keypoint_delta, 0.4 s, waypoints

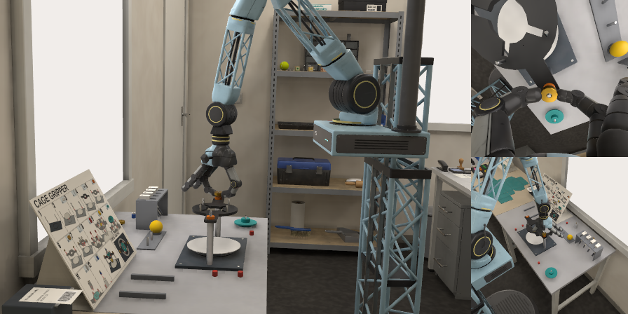R -44 415 1797, -1 100 -1, -82 0 57, 22, tips 0 -25 157, 30 125 157, 0 21 159, -30 125 157. Base. Camera 574, 0 15 99, 100 -3 0

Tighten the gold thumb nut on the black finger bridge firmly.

R502500498466500498532500505t500513493i500501499m500477487r500500500 B500500500
